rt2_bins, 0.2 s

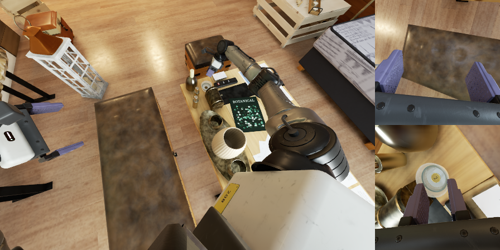R 502 -611 116, 17 39 -90, 46 -84 -28, 30. L 496 79 478, 9 -67 -73, -84 35 -42, 94. Camera 197 -42 769, 24 -27 -93, -75 -66 0

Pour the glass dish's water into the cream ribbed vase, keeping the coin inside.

0 128 128 117 128 128 128 173 128 128 128 128 128 128 0
